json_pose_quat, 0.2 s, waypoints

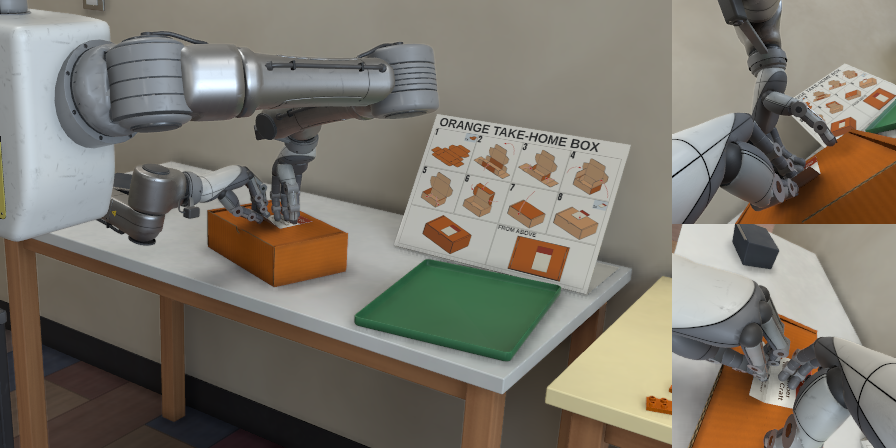R 623 -45 864, -14 -18 -97, 61 76 -23, 61, tips 12 13 134, 26 92 135, 7 90 135, -12 89 131. L 600 3 865, 65 -22 -73, -69 24 -68, 0, tips 17 -40 135, 25 -53 136, 6 -54 134, -11 -54 132. Base. Camera -713 -1077 1394, 78 54 -31, 57 -82 4
{"right": {"position": [0.623, -0.045, 0.864], "rotation": [0.038, -0.332, -0.936, 0.108], "gripper": 0.061, "thumb": [0.012, 0.013, 0.134], "index": [0.026, 0.092, 0.135], "middle": [0.007, 0.090, 0.135], "ring": [-0.012, 0.089, 0.131]}, "left": {"position": [0.600, 0.003, 0.865], "rotation": [0.216, -0.540, 0.757, -0.298], "gripper": 0.000, "thumb": [0.017, -0.040, 0.135], "index": [0.025, -0.053, 0.136], "middle": [0.006, -0.054, 0.134], "ring": [-0.011, -0.054, 0.132]}, "base": [0.000, 0.000, 0.000]}

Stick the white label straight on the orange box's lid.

{"right": {"position": [0.618, -0.066, 0.871], "rotation": [0.044, -0.326, -0.937, 0.118], "gripper": 0.063, "index": [0.027, 0.092, 0.136], "middle": [0.006, 0.090, 0.136], "ring": [-0.012, 0.089, 0.132]}, "left": {"position": [0.604, 0.001, 0.865], "rotation": [0.201, -0.550, 0.762, -0.276], "thumb": [0.017, -0.040, 0.134], "index": [0.025, -0.054, 0.135], "middle": [0.006, -0.055, 0.133], "ring": [-0.011, -0.054, 0.131]}}
